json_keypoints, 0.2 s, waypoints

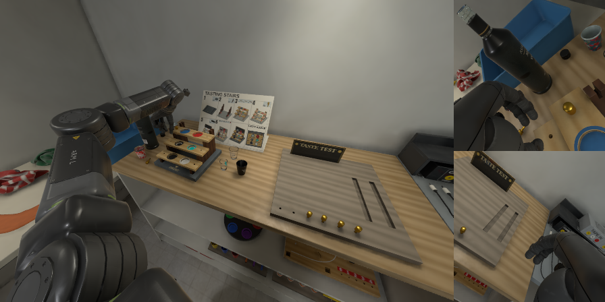R 400 -299 234, 9 2 -100, 96 26 9, 72, tips 15 3 125, 24 90 126, 6 90 125, -10 40 66, -21 39 59. L 427 692 157, 0 0 -100, 17 -99 0, 25, tips 15 -27 124, 23 -67 125, 6 -67 125, -10 -40 66, -22 -39 59. Base. Head 37 34. Camera 84 55 512, 63 50 -59, 60 -80 -3
{"right": {"points": [389.6, -302.0, 353.1, 355.7, -311.4, 229.5, 444.2, -287.3, 237.7], "thumb": [15.2, 2.9, 124.6], "index": [23.9, 89.9, 125.5], "middle": [6.4, 90.0, 125.5], "ring": [-10.2, 40.5, 65.9], "little": [-21.4, 38.8, 59.3]}, "left": {"points": [426.7, 692.0, 277.2, 430.8, 670.0, 157.2, 423.1, 714.2, 157.2], "thumb": [14.6, -27.0, 124.1], "index": [23.3, -67.3, 125.0], "middle": [5.9, -66.6, 125.0], "ring": [-10.0, -40.0, 65.8], "little": [-21.6, -39.5, 59.1]}, "base": [0.0, 0.0, 0.000], "head": [0.650, 0.600]}

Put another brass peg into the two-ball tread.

{"right": {"points": [389.3, -303.2, 353.3, 354.8, -312.0, 229.8, 443.5, -288.6, 237.7], "thumb": [15.3, 2.9, 124.6], "index": [23.8, 90.1, 125.5], "middle": [6.3, 90.2, 125.5], "ring": [-10.3, 40.6, 65.2], "little": [-21.6, 38.7, 58.7]}, "left": {"points": [425.3, 691.0, 300.0, 430.9, 668.6, 180.1, 423.1, 713.6, 180.0], "thumb": [14.9, -27.6, 124.2], "index": [23.3, -67.2, 125.0], "middle": [6.0, -66.5, 125.0], "ring": [-10.0, -40.0, 65.4], "little": [-20.8, -39.4, 57.6]}, "base": [0.0, -0.4, -0.001]}
